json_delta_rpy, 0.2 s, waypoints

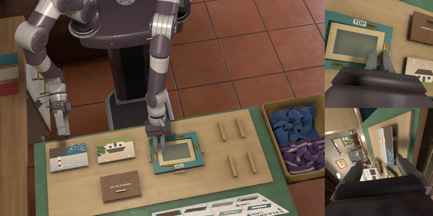R 431 -343 98, 90 -1 -44, -44 0 -90, 94. L 554 18 48, 54 -7 -84, -1 -100 7, 17. Base. Camera 1215 -93 1509, -50 10 -86, 20 98 -1

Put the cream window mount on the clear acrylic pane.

{"right": {"position": {"x": -0.1, "y": 0.1, "z": 0.1}, "rotation": {"roll": -0.1, "pitch": 0.0, "yaw": 0.0}}, "left": {"position": {"x": -0.6, "y": 0.3, "z": -0.5}, "grip": 0.32}, "base": {"forward": 0.0, "left": 0.1, "turn_left": 0.0}}
